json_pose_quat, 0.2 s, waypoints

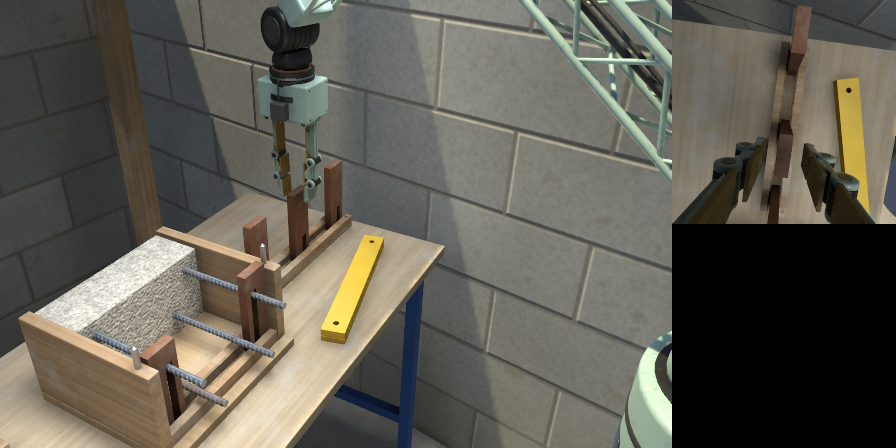R 902 -148 189, -1 0 -100, -99 -17 1, 50. Camera 44 744 814, 56 -66 -50, -77 -64 -1
{"arm": {"position": [0.902, -0.148, 0.189], "rotation": [0.001, 0.765, -0.644, -0.004], "gripper": 0.050}}

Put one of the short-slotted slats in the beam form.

{"arm": {"position": [0.901, -0.148, 0.174], "rotation": [-0.001, 0.765, -0.644, 0.000], "gripper": 0.010}}
